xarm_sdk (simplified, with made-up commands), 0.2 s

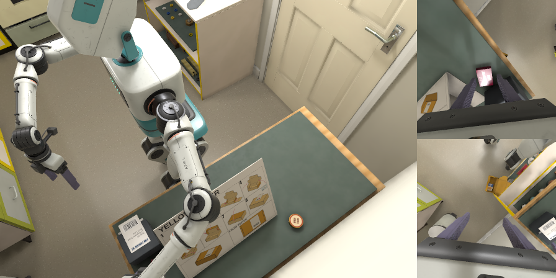R 478 122 955, 6 16 -98, -58 81 10, 99. L 346 563 853, -17 -27 -95, 85 -53 0, 62. Base. Camera 199 753 1961, -24 -43 -87, -85 53 -3
right.set_servo_cartesian([478.0, 122.4, 955.3, 174.4, 8.3, -145.2])
right.set_gripper_position(655)
left.set_servo_cartesian([345.8, 563.3, 853.4, -179.9, 18.3, 58.3])
left.set_gripper_position(410)
base.move(0.0, 0.0, 0.0)

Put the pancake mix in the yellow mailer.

left.set_servo_cartesian([346.8, 563.5, 853.3, -179.9, 18.3, 58.3])
base.move(0.1, 0.0, 0.0)
